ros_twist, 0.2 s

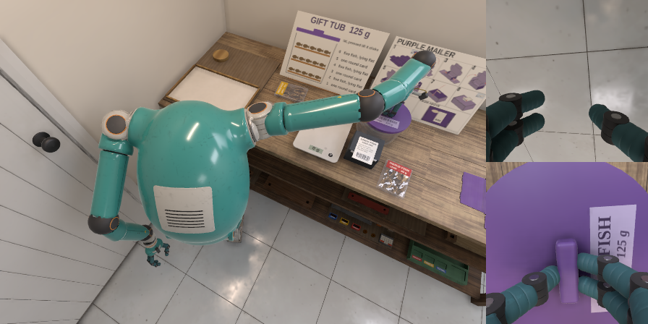R 271 -765 887, 0 0 -100, -89 45 0, 12, tips 0 -14 145, 12 15 146, -12 15 146. L -250 251 340, -30 -11 -95, 77 -61 -17, 39, tips 0 29 146, 12 -28 146, -12 -28 146. Base. Camera -454 -212 1678, 51 4 -86, 4 -100 -3

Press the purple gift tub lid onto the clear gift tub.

right_twist: {linear: {x: 0.000, y: -0.001, z: -0.034}, angular: {x: 0.00, y: 0.00, z: 0.00}}
right_gripper: {position: 0.000}
right_thumb: {thumb_x: 0.000, thumb_y: 0.000, thumb_z: 0.000}
right_index: {index_x: 0.000, index_y: 0.000, index_z: 0.000}
right_middle: {middle_x: 0.000, middle_y: 0.000, middle_z: 0.000}
left_twist: {linear: {x: 0.000, y: 0.000, z: 0.000}, angular: {x: 0.00, y: 0.00, z: 0.00}}
left_gripper: {position: 0.040}
left_thumb: {thumb_x: 0.000, thumb_y: 0.000, thumb_z: 0.000}
left_index: {index_x: 0.000, index_y: 0.000, index_z: 0.000}
left_middle: {middle_x: 0.000, middle_y: 0.000, middle_z: 0.000}
cmd_vel: {linear: {x: 0.000, y: 0.000}, angular: {z: 0.00}}
